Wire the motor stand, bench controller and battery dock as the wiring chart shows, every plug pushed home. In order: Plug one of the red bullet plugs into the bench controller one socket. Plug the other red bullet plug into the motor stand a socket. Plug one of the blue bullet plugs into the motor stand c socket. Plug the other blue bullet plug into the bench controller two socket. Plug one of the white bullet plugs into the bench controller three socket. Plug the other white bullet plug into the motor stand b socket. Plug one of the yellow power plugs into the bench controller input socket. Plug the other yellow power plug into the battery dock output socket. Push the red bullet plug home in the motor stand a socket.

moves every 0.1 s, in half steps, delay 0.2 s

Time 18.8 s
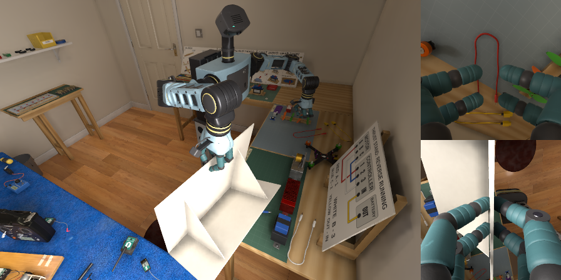C539 R496604351487599511425483564000t519495630i519506630m481506630r481494630e461572406 L626670503500600500488500599016t519516609i519484609m481484609r481516609e622612580

hold
L504502500
L528516495
L559534487
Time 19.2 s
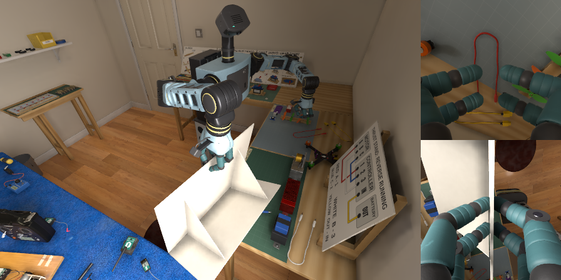C539 R496604351487599511425483564000t519495630i519506630m481506630r481494630e461572406 L626671504500600500488500599016t519516609i519484609m481484609r481516609e622612580

L593556479
L614568473
L614576477499500497500
L600574488
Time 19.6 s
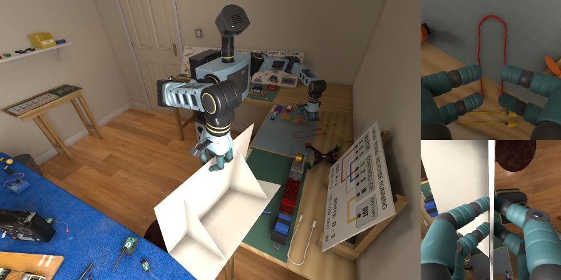C539 R495604351487599511425483564000t519495630i519506630m481506630r481494630e461572406 L637677501499600500488499599016t519516609i519484609m481484609r481516609e622614577

L577564500
L557548506
L532530508
hold
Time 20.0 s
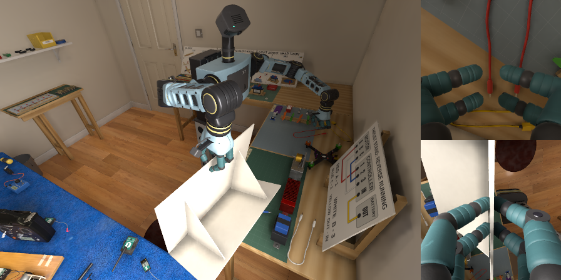C539 R496604351487599511425483564000t519495630i519506630m481506630r481494630e461572406 L655691499499600500488499599016t519516609i519484609m481484609r481516609e623620567

hold
hold
L500518500
Rt500527482i500458458m500458460 L503538499
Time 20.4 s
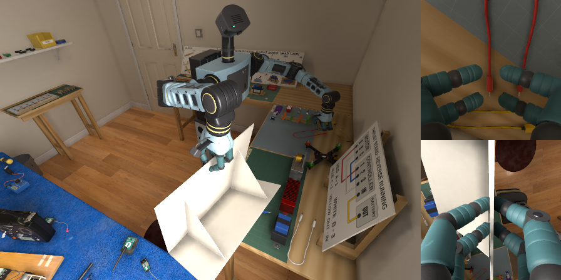C539 R496604351487599511425483564000t519495630i519506630m481506630r481494630e461572406 L657692499500600500488500599016t519516609i519484609m481484609r481516609e623621566

L500546500
L502540501
L499532502
L499526502
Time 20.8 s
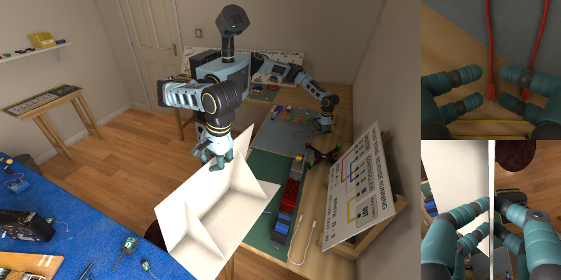C539 R496604351487599511425483564000t519495630i519506630m481506630r481494630e461572406 L657698499500600500488500599016t519516609i519484609m481484609r481516609e623623565

L498526504
L498524504
L499516502
hold
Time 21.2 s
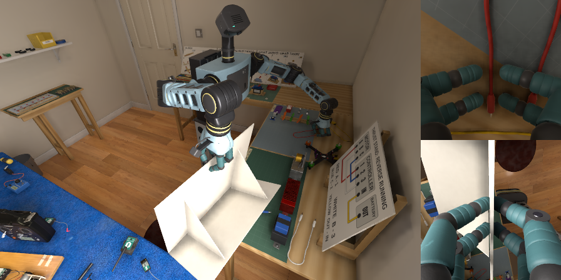C539 R495604351487599511425483564000t519495630i519506630m481506630r481494630e461572406 L657704499500600500488500599015t519516609i519484609m481484609r481516609e622625563

hold
Lr500500501
Li500499501m500499501
Lt500496501i500504501m500504501r500496501
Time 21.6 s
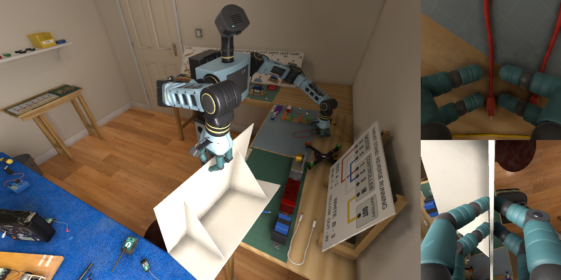C539 R495604351487599511425483564000t519495630i519506630m481506630r481494630e461572406 L657704498500600500488500599015t519516608i519484608m481484608r481516608e622625563

L497508503
L495508502500498500500t500496501i500504501m500504501r500496501
Lt500496501i500504501m500504501r500496501
Lt500496501i500504501m500504501r500496501
Lt500496501i500504501m500504501r500496501
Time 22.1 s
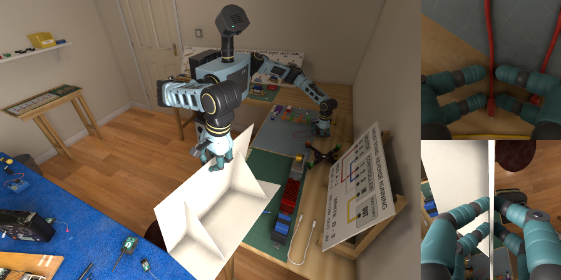C539 R495604351487599511425483564000t519495630i519506630m481506630r481494630e461572406 L657704498500600500488500599007t519512608i519488608m481488608r481512608e622626563

Lt500496501i500504501m500504501r500496501
Lt500496501i500504501m500504501r500496501
Lt500496501i500504501m500504501r500496501
Lt500495500i500505500m500505500r500495500
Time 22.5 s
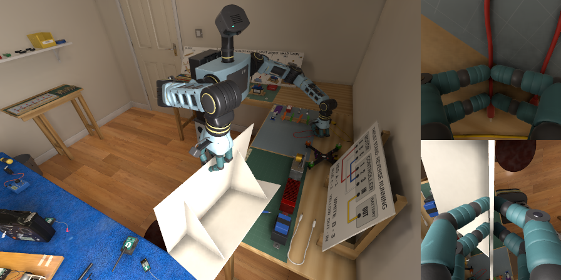C539 R495604351487599511425483564000t519495630i519506630m481506630r481494630e461572406 L656704498500600500487500599000t519506609i519493609m481492609r481508609e622626563

Lt500495500m500506500r500495500
Lt500499499i500501499m500501499r500494499
Lt500497497i500504497m500504497r500496497
Lt500495495i500508494m500507494r500493494
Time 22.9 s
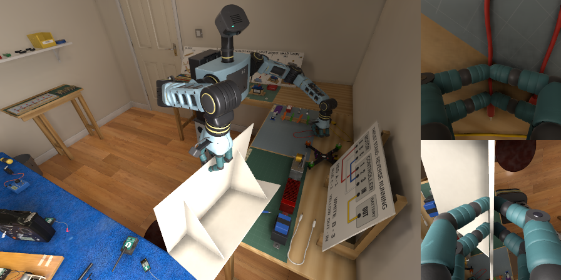C539 R495604351487599511425483564000t519495630i519506630m481506630r481494630e461572406 L656704498500600500487500599000t519505611i519493611m481493611r481507611e622625563

L499508502t500493494i500511492m500511492r500490492
Rt500526483i500458457m500458459 L498492504t500493495
L498472504
L499446502500502500500e508474510
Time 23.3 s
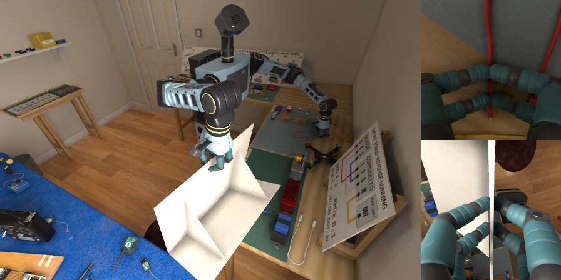C539 R495604351487599511425483564000t519495630i519506630m481506630r481494630e461572406 L656704498500600500487500599000t519505609i519493609m481493609r481507609e622626563

L498428504t500495496i500508495m500508495r500492495
L498414504500504500500t500494496i500509494m500509494r500492494
L500402504500506500500i500510493r500491493
L501394503500506500500t500493495i500511492m500510492r500490492
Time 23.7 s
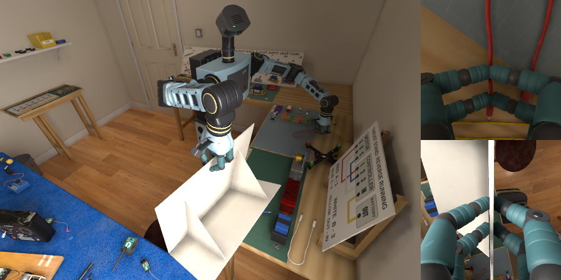C539 R496604351487599511425483564000t519494630i519506630m481506630r481494630e461572406 L656697498501600500488500599000t519505610i519493610m481493610r481507610e623622565

L501390503500506500500
L499390502501506503500
L499390502501506503500
L499390502501506503500
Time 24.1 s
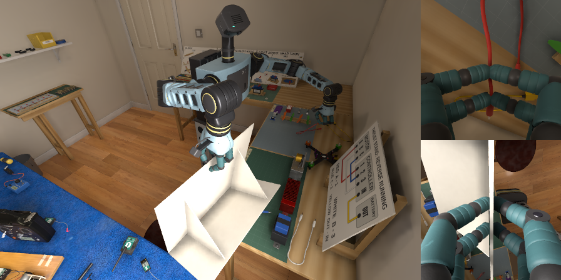C539 R496604351487598511425483564000t519494630i519506630m481506630r481494630e461572406 L656676498501600500491501600000t519505610i519493610m481494610r481507610e624615569

L499390502500506500500e508464493
L499390502500506500500e508462488
L501390503500506500500e508458488
L499390502502506501500e507464479
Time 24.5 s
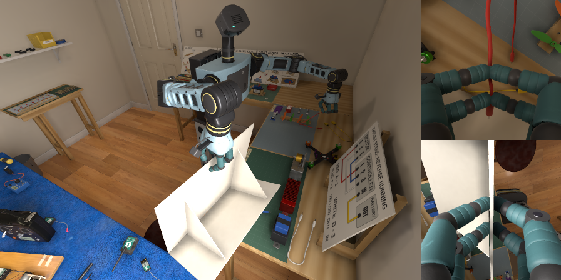C539 R496604351487599511425483564000t519494630i519506630m481506630r481494630e461572406 L656660498501600500495500600000t519505610i519493610m481494610r481507610e625610569

L501390503502508501500e506466477
L499384502500508500500e506460477
Re504496500 L498380504499508502500e504444476
L498374505500510500500e500426480
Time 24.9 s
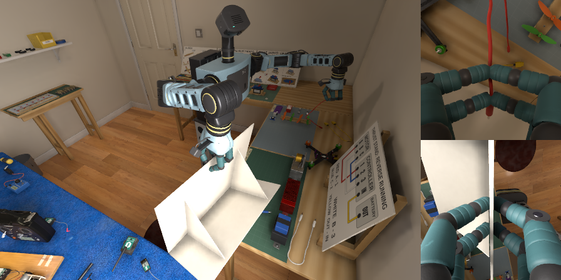C539 R496604351487599511425483564000t519494630i519506630m481506630r481494630e461572406 L656640498501600500499500600000t519505610i519493610m481494609r481507610e626604567

Re503502497 L498372510500510500500e496416480
L493382530500512500500m500510493e489420504
L489400559500512500500t500494496i500508495m500508495r500492494e483432532
L482432593500512500500t500495497i500507496m500507496r500493496e475448570
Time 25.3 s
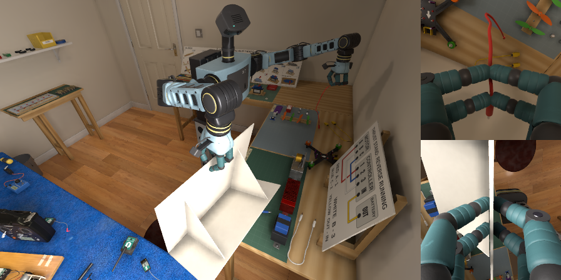C539 R496604351487599511425483564000t519494630i519506630m481506630r481494630e461571406 L656618499501600500505500600000t519505610i519493610m481494609r481507610e627592564

L478464615500512500500t500494496i500508495m500508495r500492494e470474594
L475488623501510503500i500509494m500508494e468498600
L477498617501510503500t500493495i500510493m500509493r500490493e465504592
L481502595t500493494i500511492m500510492r500490492e467506573
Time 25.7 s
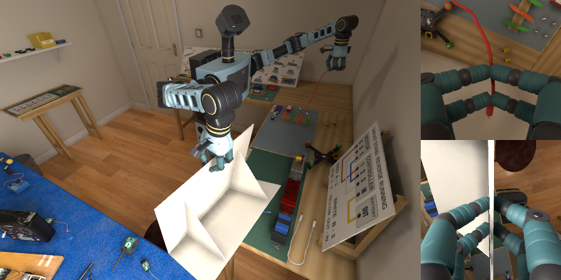C539 R495604351487598511425483564000t519494630i519506630m481506630r481494630e461572406 L654604511501600499512500599000t519505610i519493610m481494610r481507610e622582575

L486502570502506501500e474506552
L490502542e485502528
hold
Lt500494495i500509493m500509493r500491493
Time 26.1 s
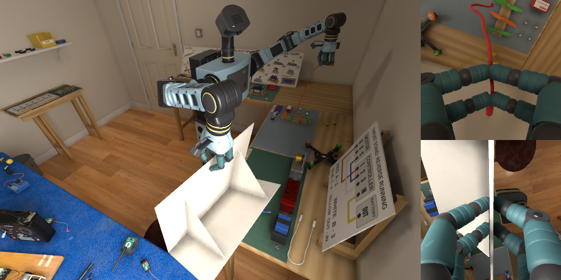C539 R496604352487599511425483564000t519494630i519506630m481506630r481494630e461572406 L650604530501600499517501598000t519505610i519493610m481494610r481507610e616584591

Lt500495496i500507495m500506495r500494495
Lt500496497i500506496m500505496r500495496
hold
hold
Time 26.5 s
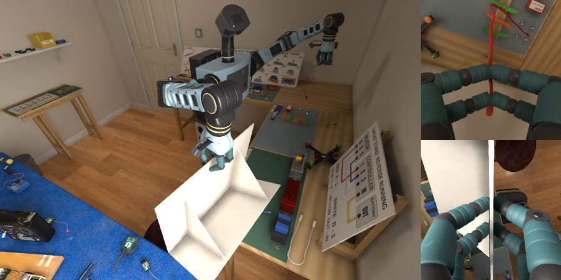C539 R496604351487599511425483564000t519494630i519506630m481506630r481494630e461572406 L649604531501600500518500598000t519505610i519493610m481494610r481507610e615584591

hold
B500499498
B500497490
B500494476
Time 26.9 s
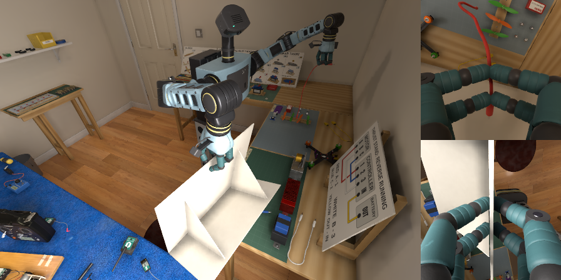C539 R496604351487599511425483564000t519494630i519506630m481506630r481494630e461572406 L649604531501600500518500598000t519505610i519493610m481494610r481507610e615584591

B500490462
B499486449
B499483439
B499481431
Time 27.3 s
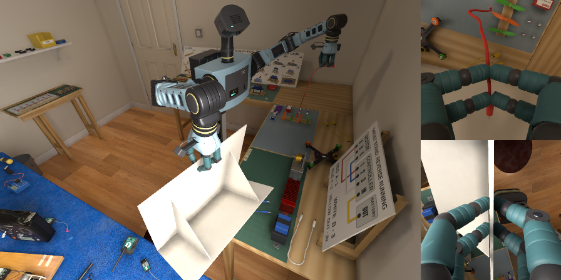C539 R480604351487599512431483570000t519494630i519506630m481506630r481494630e447572408 L648605518500600500525500597000t519505610i519493610m481494610r481507610e619584577

B499480426
B499480423
B499480424
Rt500526484m500458458 B499480428
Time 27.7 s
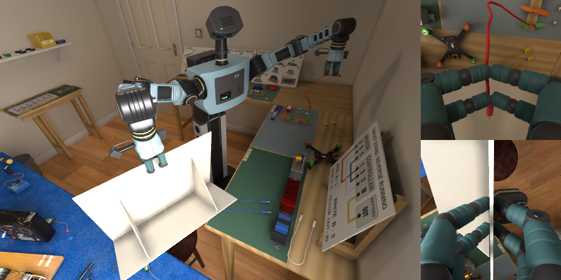C539 R440604354490599514446483583000t519494630i519506630m481506630r481494630e418572418 L638604483501600500545500589000t519505610i519493610m481494610r481507610e622584546

B499482434
B499484443
B499487454
B500491467
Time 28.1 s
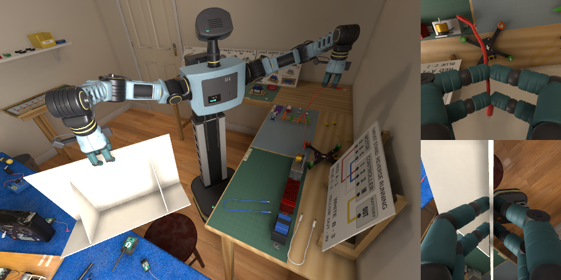C539 R401604366494599516464483592000t519494630i519506630m481506630r481494630e394572432 L621604451501600500562500579000t519505610i519493610m481494610r481507610e620583518

B500496481
hold
hold
hold
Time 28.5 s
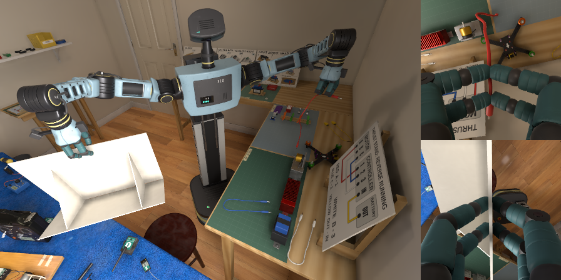C539 R386604373495599516472483594000t519494630i519506630m481506630r481494630e387572437 L613604440501600500568500573000t519505610i519493610m481493610r481507610e617584509

hold
hold
hold
hold
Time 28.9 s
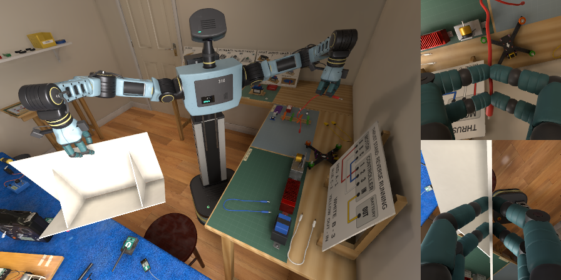C539 R387604373495599516472483594000t519494630i519506630m481506630r481494630e387572438 L614604440500600500568500573000t519505610i519493610m481493610r481507610e617584509

hold
hold
hold
hold
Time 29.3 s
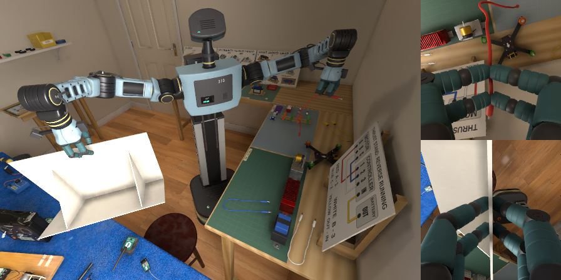C539 R387604373495599516472483594000t519494630i519506630m481506630r481494630e387572437 L614604440501600500568500573000t519505610i519493610m481493610r481507610e617584509

hold
hold
hold
hold
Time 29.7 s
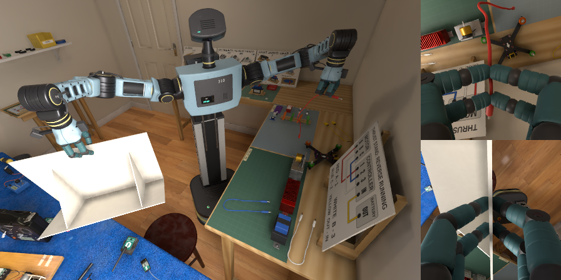C539 R387604373495599516472483594000t519494630i519506630m481506630r481494630e387572437 L614604440501600500568500573000t519505610i519493610m481493610r481507610e617584509

hold
hold
hold
hold
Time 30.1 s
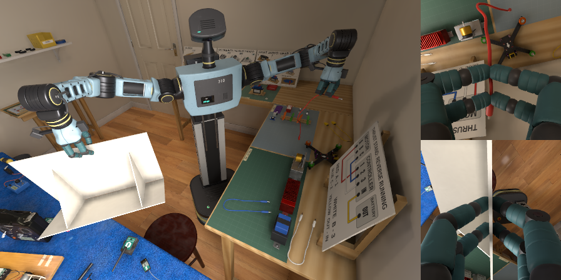C539 R387604373495599516472483594000t519494630i519506630m481506630r481494630e387572437 L614604440501600500568500573000t519505610i519493610m481493610r481507610e617584509

hold
hold
hold
hold
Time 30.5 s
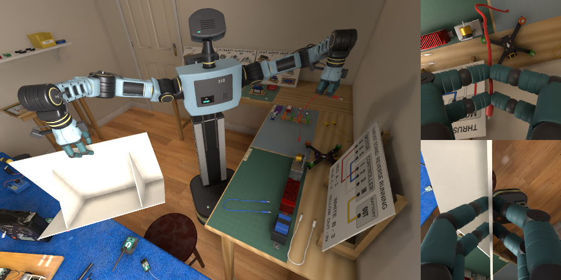C539 R387604373495599516472483594000t519494630i519506630m481506630r481494630e387572437 L614604440501600500568500573000t519505610i519493610m481493610r481507610e617584509

hold
hold
hold
hold
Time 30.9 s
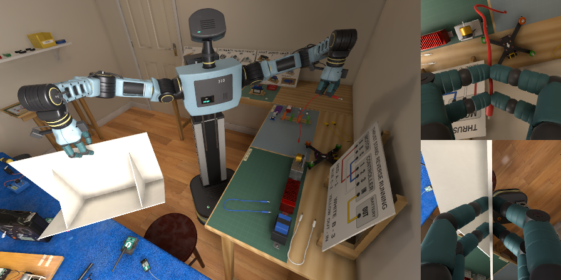C539 R387604373495599516472483594000t519494630i519506630m481506630r481494630e387572437 L614604440501600500568500573000t519505610i519493610m481493610r481507610e617584509

hold
hold
hold
hold
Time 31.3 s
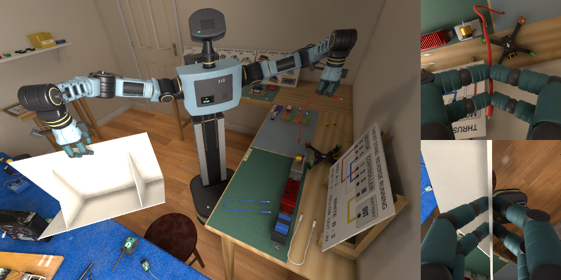C539 R387604373495599516472483594000t519494630i519506630m481506630r481494630e387572437 L614604440501600500568500573000t519505610i519493610m481493610r481507610e617584509

hold
hold
hold
hold
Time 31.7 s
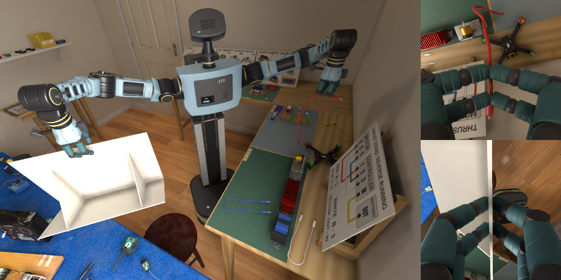C539 R387604373495599516472483594000t519494630i519506630m481506630r481494630e387572437 L614604440501600500568500573000t519505610i519493610m481493610r481507610e617584509

hold
hold
hold
hold
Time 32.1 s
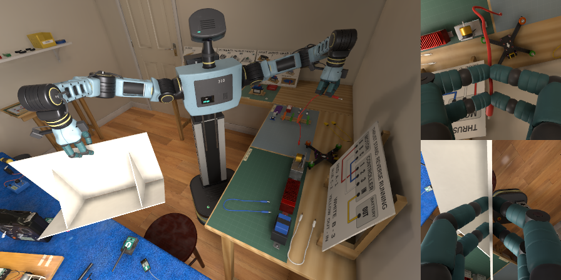C539 R387604373495599516472483594000t519494630i519506630m481506630r481494630e387572437 L614604440501600500568500573000t519505610i519493610m481493610r481507610e617584509

hold
hold
hold
L479522512500498500500
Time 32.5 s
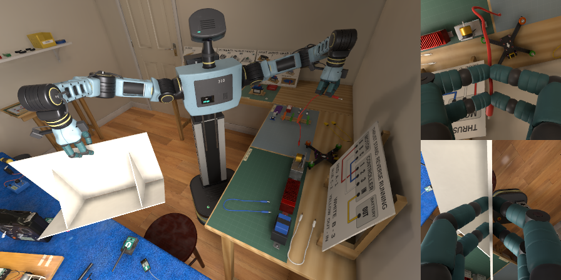C539 R387604373495599516472483594000t519494630i519506630m481506630r481494630e387572437 L614604440501600500568500573000t519505610i519493610m481493610r481507610e617584509

L456544524500496500500
L438566531498494499500
L429576531498492499500t500495496i500507495m500507495r500493495
L425584521500492500500i500508495
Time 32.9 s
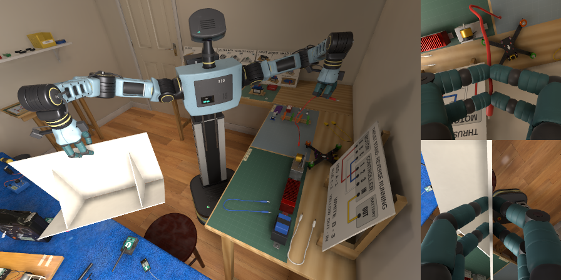C539 R387604373495599516472483594000t519494630i519506630m481506630r481494630e387572437 L609609442501600500567499574000t519505610i519493610m481493610r481507610e618587512

L423588509499492502500t500494496i500508494m500508494r500492494
L426590493499494502500t500493495i500509493m500509493r500491493
L427590482499494502500i500510492m500510492r500490492
L429590477499494502500t500493494
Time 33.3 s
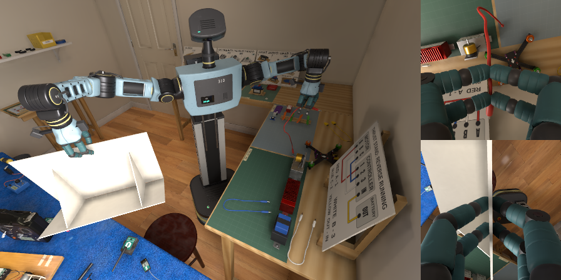C539 R387604373495599516472483594000t519494630i519506630m481506630r481494630e387572437 L597622445503600499564499577000t519505610i519493610m481494610r481507610e619590515

L430590475497492501500e497490453
L430590475497492501500e494484445
L430590475497492501500e492488435
L429590472497492501500e488492424
